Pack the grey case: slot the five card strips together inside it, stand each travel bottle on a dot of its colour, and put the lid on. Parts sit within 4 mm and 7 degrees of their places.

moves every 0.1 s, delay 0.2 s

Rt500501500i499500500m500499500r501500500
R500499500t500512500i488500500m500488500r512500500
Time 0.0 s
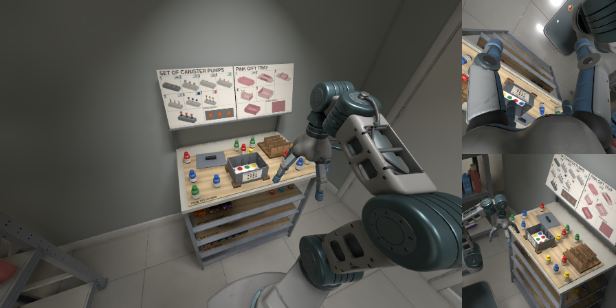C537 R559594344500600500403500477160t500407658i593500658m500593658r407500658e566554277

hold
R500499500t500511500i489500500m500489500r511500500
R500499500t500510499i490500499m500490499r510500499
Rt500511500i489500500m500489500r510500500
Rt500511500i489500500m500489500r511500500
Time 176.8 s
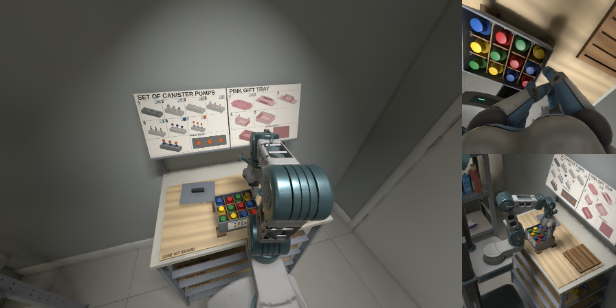C537 R524637363500600500599500490000t500519649i519500662m500528664r480500662e526554293

Rm500491470r495500477
Ri503500490m500498483
Rt500497501i503500497m500502494r498500496
Ri501500496m500502497r499500496
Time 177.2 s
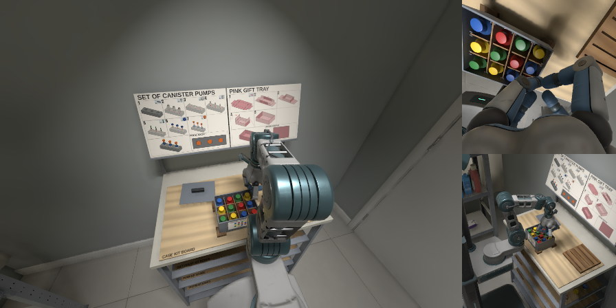C537 R524637363500600500599500490000t500500657i520500629m500520628r480500628e526554293

R500499500500500502500i500500496
R501498500500500507500r500500498
R502502500501500513500i500500498
R503509500502500519500t500501500m500499499
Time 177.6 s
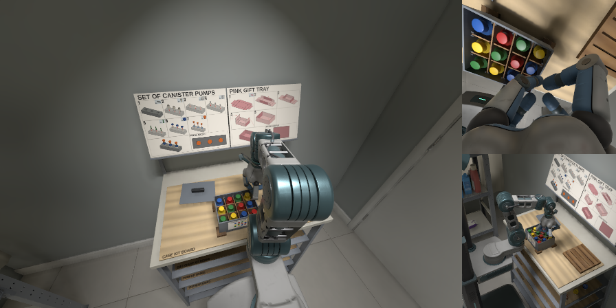C537 R524637363496600500599504490004t500499657i521500625m500522625r479500625e526554293

R503514499503500523500
R503516500503500525500
R502514500502500522500
R501512500502500518500
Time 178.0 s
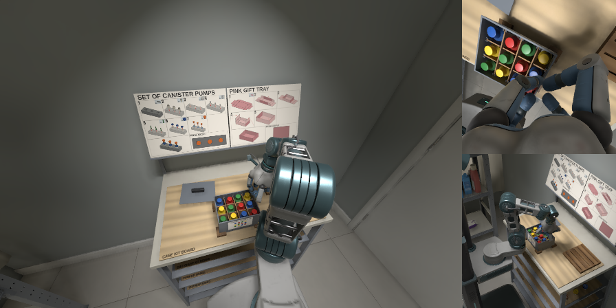C537 R524642363467594503594533491002t500500657i521500625m500521624r479500625e532553298

R500509499502500513500
R501505500501501509500
R500502500501500505500
R500501500500500502500
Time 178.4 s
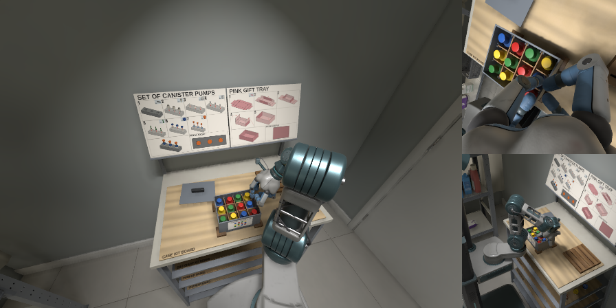C537 R524645363449586505585551491002t500500657i521500625m500521624r479500625e540553306

hold
hold
hold
R500508500
R500515500
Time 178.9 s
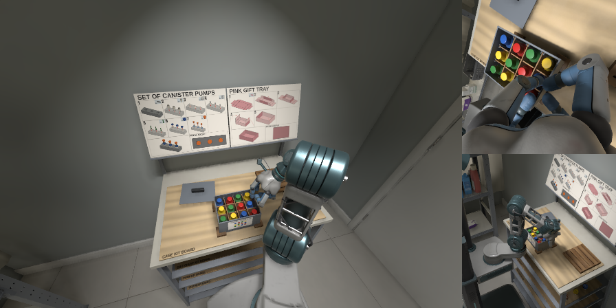C537 R524646363447585505584553491002t500500657i521500625m500521624r479500625e541553306

R500515500
R500511499
R500508500
R500507500
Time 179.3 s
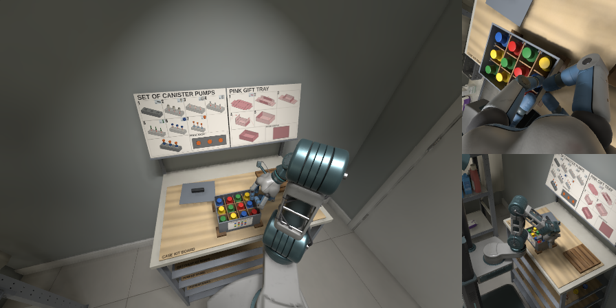C537 R524651362447585505584553491002t500500657i521500625m500521624r479500625e542553309

R500504499
R499501498
R499500497
R499499498
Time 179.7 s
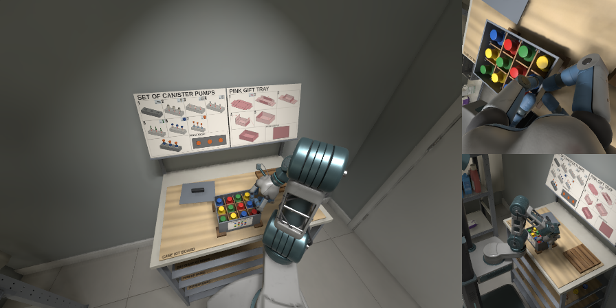C537 R524653362447585505584553491002t500500657i521500625m500521624r479500625e543553310

R500499498
R500499498
R500499498
hold
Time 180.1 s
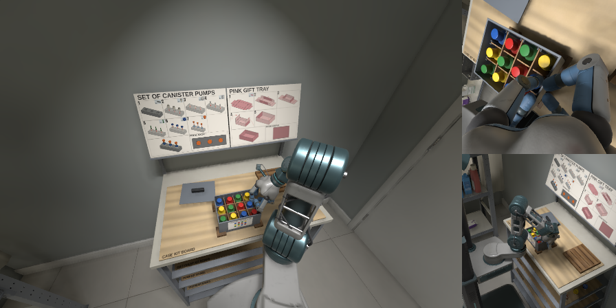C537 R524653361447585505584553491002t500500657i521500625m500521624r479500625e542553309

R499500499t500500501
hold
R500499501
R501498503
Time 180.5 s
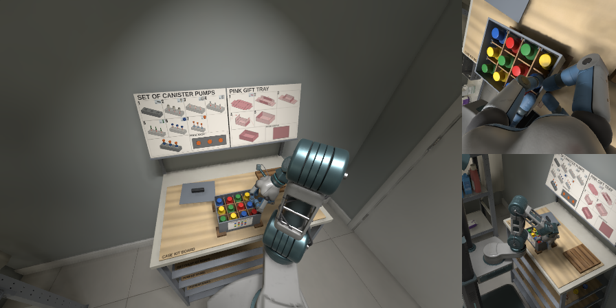C537 R523653361447585505584553491001t500500657i521500625m500521624r479500625e542553308

R501497504
R501494504
R501487502
R501481501500499500500
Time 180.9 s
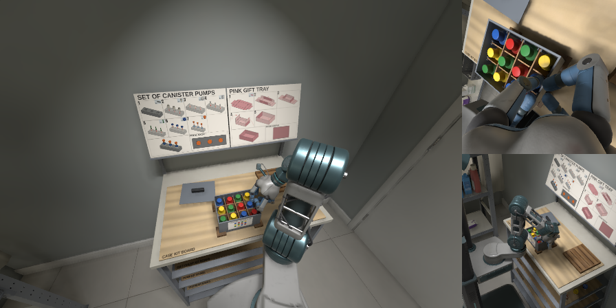C537 R524652362447585505584553491002t500500658i521500625m500521624r479500625e542553309

R500481502500494499500
R500484504500487498500
R500489506500479496500
R501493506501473495500
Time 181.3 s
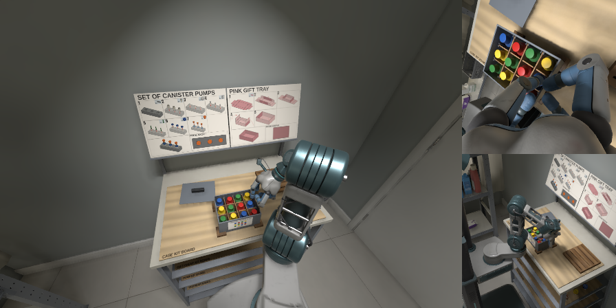C537 R524645363448586502585552496002t500500658i521500625m500521624r479500625e541553308

R500496506501470494500
R500496506502470494500
R499496506503470494500
R500496506503470495500
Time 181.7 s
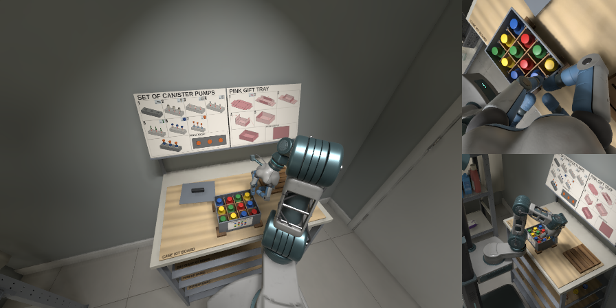C537 R524642365458589485584545531002t500500658i521500625m500521624r479500625e542554317

R500496506503470495500
R500497506504470495500
R500496505505470496500
R500496505505470497500
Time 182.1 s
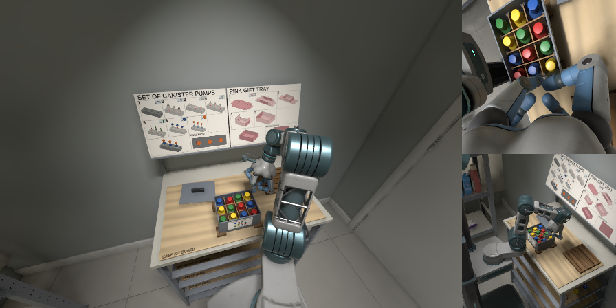C537 R525640367474593474565537566002t500500658i521500625m500521624r479500625e540554321

R500496506506470497500
R500496505506470497500
R500495504507470498500
R501496504507470499500
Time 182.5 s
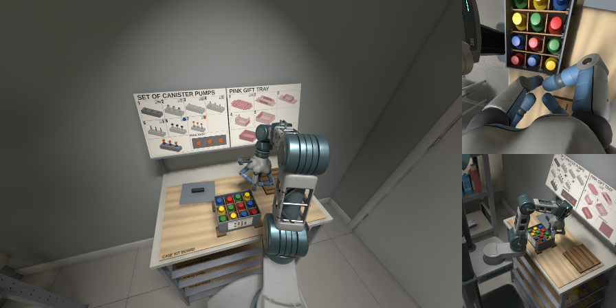C537 R525639369490596473531528591002t500500658i521500625m500521624r479500625e540554320

R501496505506470500500
R500496505506470500500
R500496505507470501500
R501496504507470501500
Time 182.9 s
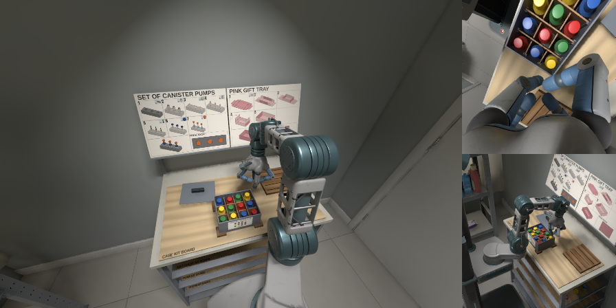C537 R526637372501598481489519598002t500500658i521500625m500521624r479500625e542554316

R502496504506470502500
R501496505505470503500
R501496505505470503500
R501497504505472504500
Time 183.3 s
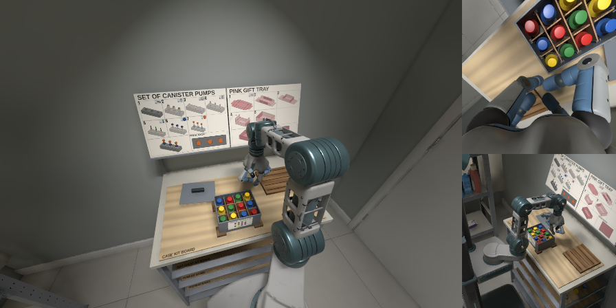C537 R527635374505600491448510585002t500500658i521500625m500521624r479500625e545553312

R501497503503476503500
R502497503502481503500
R501498502502487502500
R501499501501493502500
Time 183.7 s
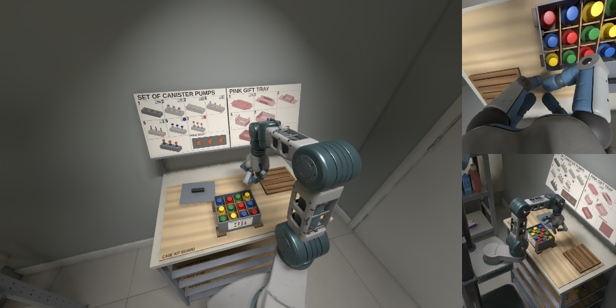C537 R527634376502600498420503560002t500500658i521500625m500521624r479500625e548553310

R500500501500497501500
R500500501500499500500
hold
hold
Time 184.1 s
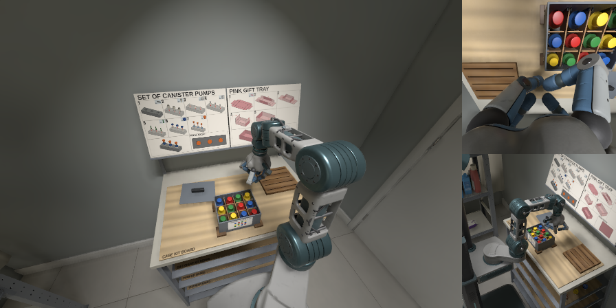C537 R527634376500600500414500551002t500500658i521500625m500521624r479500625e548553309

hold
R494498495499500499500
R487496488498499498500
R477497479498498496500
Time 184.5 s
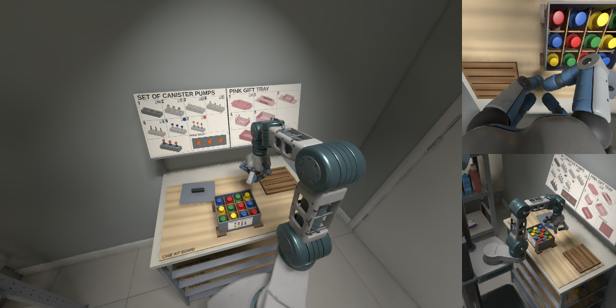C537 R527634376500600500414500551002t500500658i521500625m500521624r479500625e548553309

R469499472497498495500e494499494
R464500467497498494500
R463500466496498494500
R462504466496498494500
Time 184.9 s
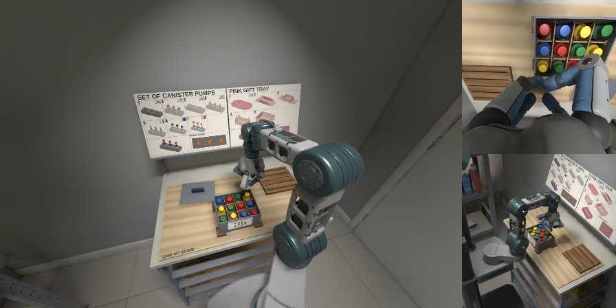C537 R517633366506600496413507549002t500500658i521500625m500521624r479500625e546553306

R464510467496498493500
R468517470496497494500
R472522475496497495500
R478522480497498496500
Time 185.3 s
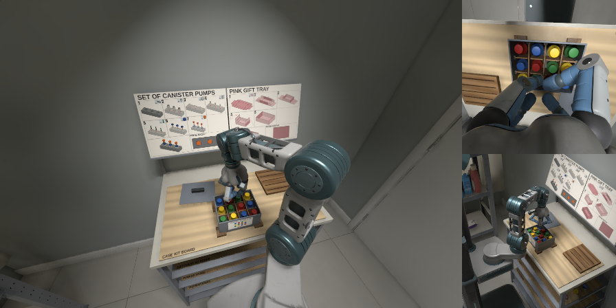C537 R502635352516598492413518546002t500500658i521500625m500521624r479500625e538553307

R484519485498499497500
R490513491498499498500
R494509495
R497504498500500500500
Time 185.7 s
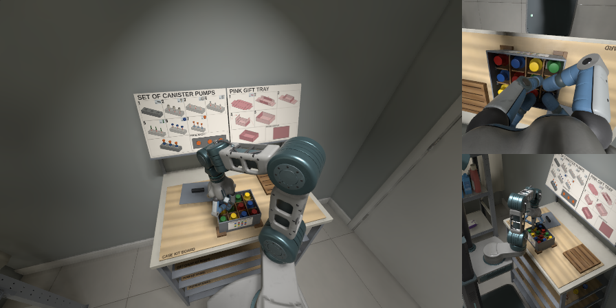C537 R493644344523597489413525543002t500500658i521500625m500521624r479500625e530553310

R500501499500500500500
hold
hold
hold
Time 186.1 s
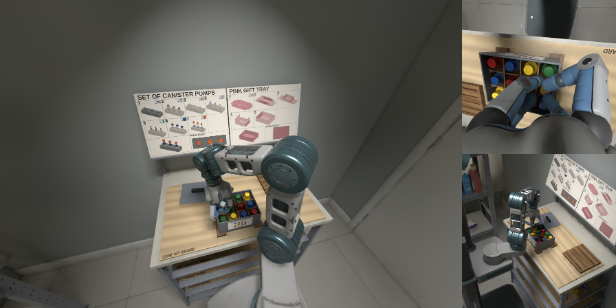C537 R492646343523597489413526542002t500500658i521500625m500521624r479500625e529553311

R500507500
R500514500
R500515500
R500511500
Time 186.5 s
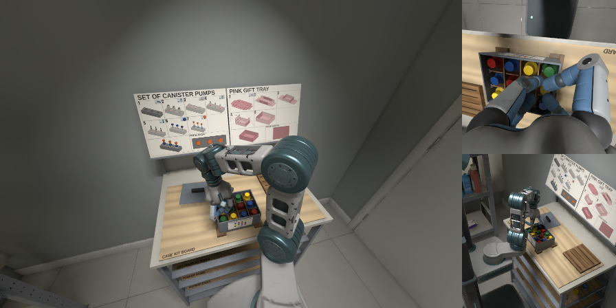C537 R492648343523597489413526542002t500500658i521500625m500521624r479500625e528553312

R500508500
R499507500
hold
R499501499
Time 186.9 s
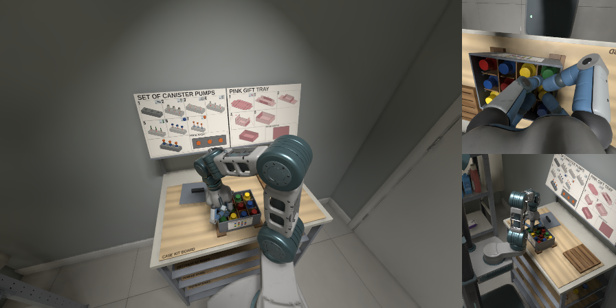C537 R492652343523597489413526542002t500500658i521500625m500521624r479500625e527554313

R499500498
R499499498
R499499498
R499499498t500499500
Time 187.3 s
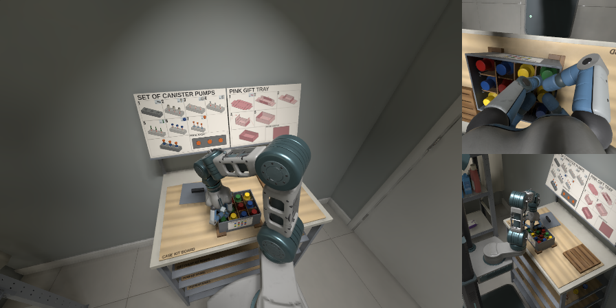C537 R492653342523597489413526542002t500500658i521500625m500521624r479500625e527554313

hold
R499499499
Rt500500499
hold
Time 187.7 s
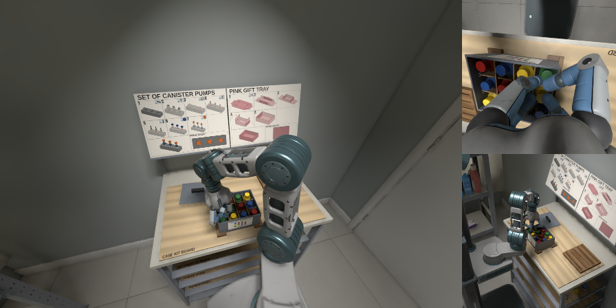C537 R492653342523597489413526542002t500500658i521500625m500521624r479500625e527554312

R501499501
R502498502
R502497503
R502495503
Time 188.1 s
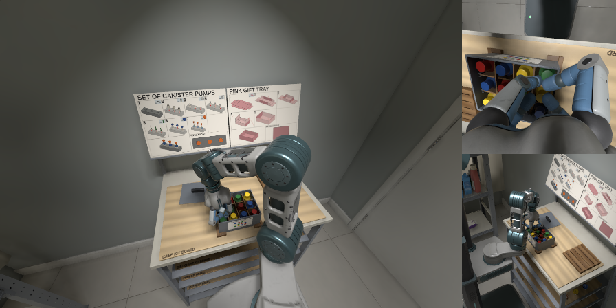C537 R492652342523597489413526542002t500500657i521500625m500521624r479500625e527554312

R501488502
R501482502
R505477506501501502500
R511476513503502505500
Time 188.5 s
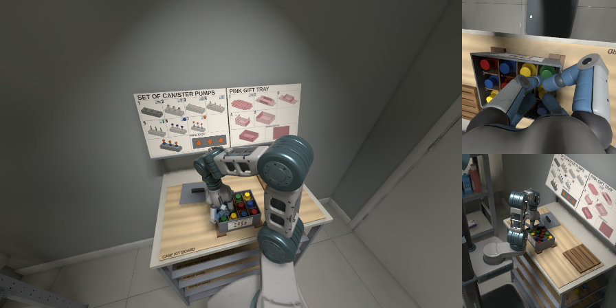C537 R492649343523597489413526542002t500500657i521500625m500521624r479500625e529553311

R518477522505504509500
R523480527506505512500
R522484526506504511500
R517487521506503509500
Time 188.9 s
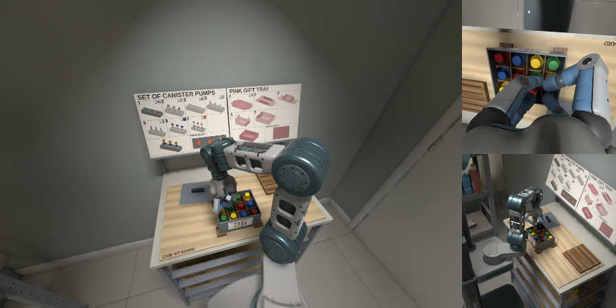C537 R497639350513599493413515547002t500500657i521500625m500521624r479500625e540553306

R510491514504502506500
R506495509502502504500
R503498505
hold
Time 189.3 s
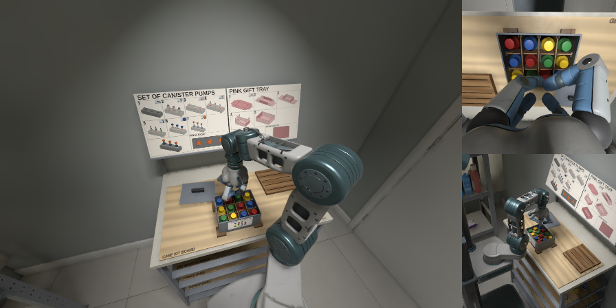C537 R503634358501600499414501551002t500500657i521500625m500521624r479500625e545553303

hold
R500500499
hold
hold
hold
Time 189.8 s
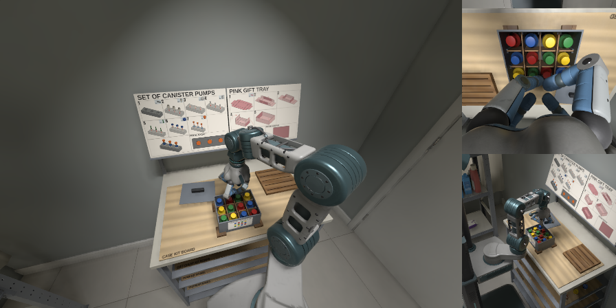C537 R504634359500600500414500551002t500500657i521500625m500521624r479500625e546553302

R500500499
hold
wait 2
R504503504499499497500
R509507507497497493500
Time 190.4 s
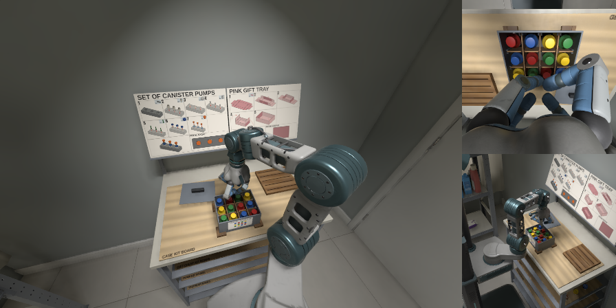C537 R504634358500600500414500551002t500500657i521500625m500521624r479500625e546553302

R514515511494496490500
R518522513493496489500
R518523513494496489500
R515518511496496491500
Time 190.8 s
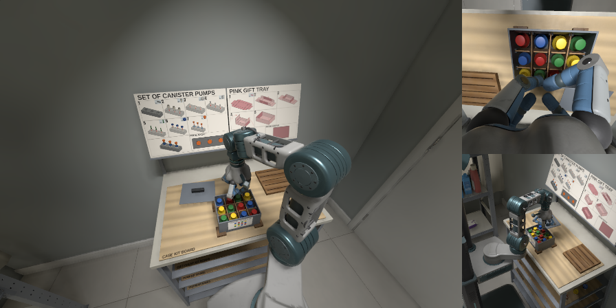C537 R509638362510599494413512548002t500500657i521500625m500521624r479500625e542553307

R510512507498497493500
R506508504499499496500
hold
R501501500500500499500
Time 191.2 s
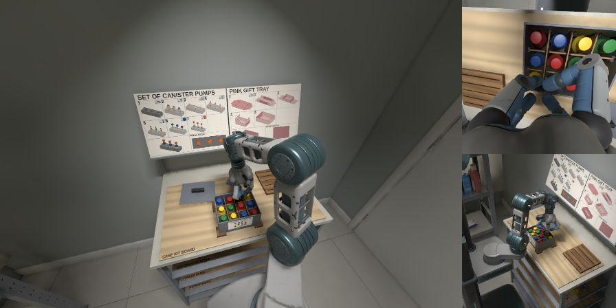C537 R515645366522597488413525542002t500500657i521500625m500521624r479500625e534555317

hold
R500500500
hold
hold
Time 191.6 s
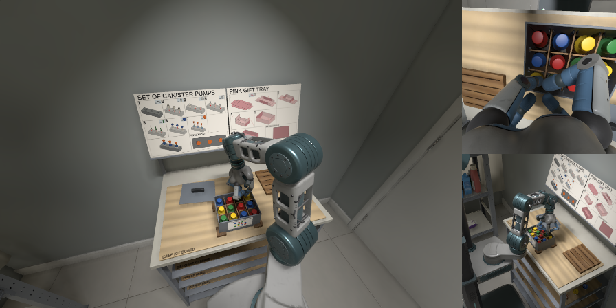C537 R515646366523597488413526542002t500500657i521500625m500521624r479500625e534555318

hold
hold
R500500501
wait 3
R500507500
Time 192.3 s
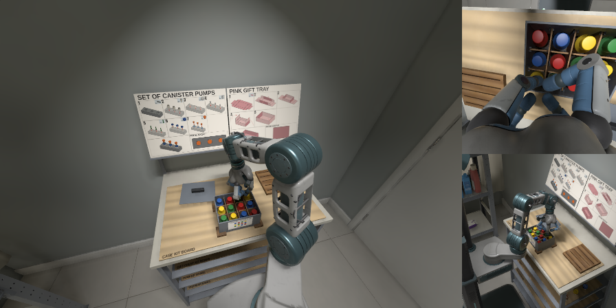C537 R515646366523597488413526542002t500500657i521500625m500521624r479500625e534555318

R500514500
R500515500
R500511500
R500509500
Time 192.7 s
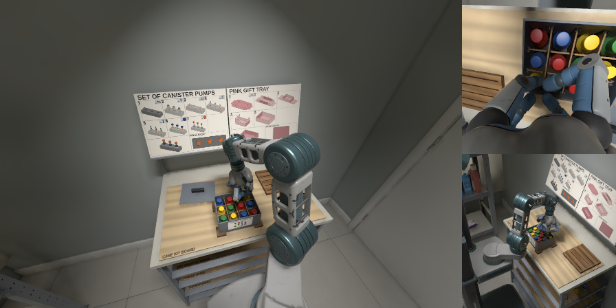C537 R515650366524596488413526542002t500500657i521500625m500521624r479500625e533555319

R500507500
R501504501
R502501501
R502499502t500500501
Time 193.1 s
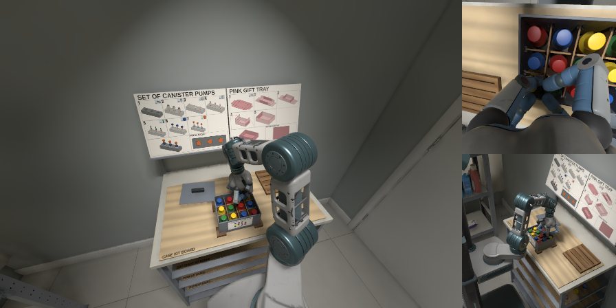C537 R515653366523596488413526542002t500500657i521500625m500521624r479500625e532556320

R502499502
R502499502t500501500
hold
R501499501
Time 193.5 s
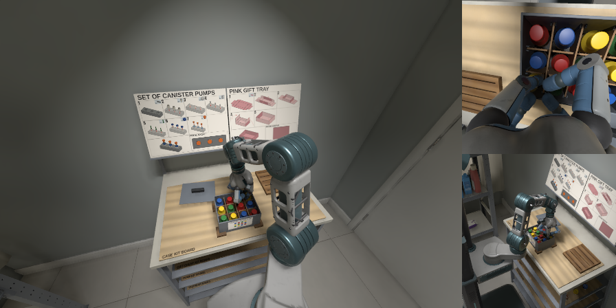C537 R516653367523597488413526542002t500500658i521500625m500521624r479500625e533556320

R501500501
R501500501
hold
R499499500
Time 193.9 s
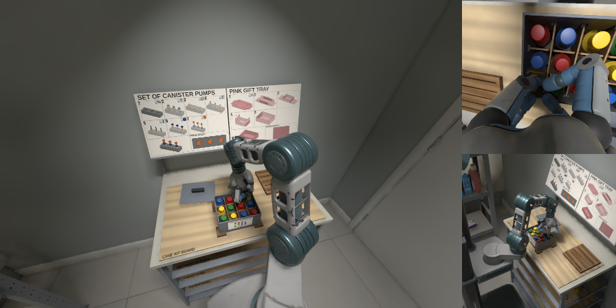C537 R516653367523597488413526542001t500501657i521500625m500521624r479500625e533556321

R498498498
R497497497t500499500
R497495497
R498488498
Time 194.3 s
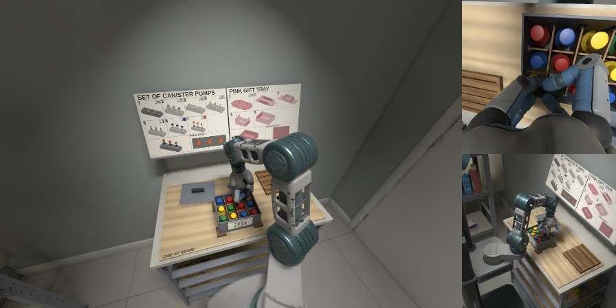C537 R515652367523597488413526542001t500500657i521500625m500521624r479500625e533555320

R500482500
R504477506502501503500
R509476513503502506500
R517477521505503509500
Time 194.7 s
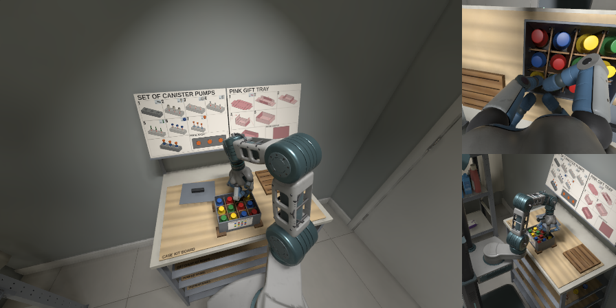C537 R516645367522597489413524543002t500500657i521500625m500521624r479500625e535554317

R521480527506504511500
R521483526506504511500
R517487521505504509500
R511491514504503507500e514501499
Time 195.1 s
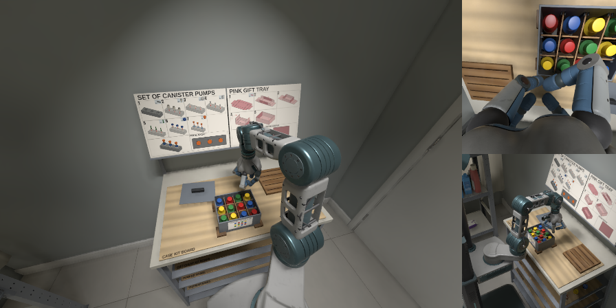C537 R523636377507600496413508549002t500500657i521500625m500521624r479500625e543554314

R506495509e510501500
R503498504501500502500
R500500501501500501500
R500500500
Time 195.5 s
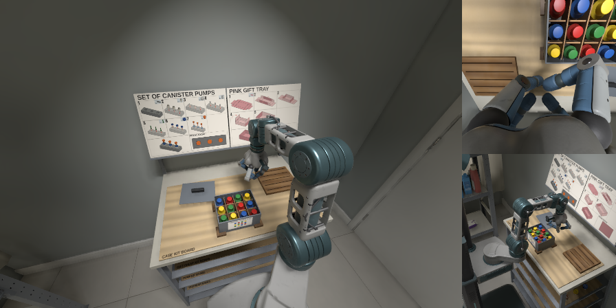C537 R525634382500600500414500551002t500500657i521500625m500521624r479500625e547554315

hold
hold
Rt500496502i502500504m500502504r498500504
Rt500473509i515500521m500515521r485500521
Rt500439509i542500534m500542534r457500534
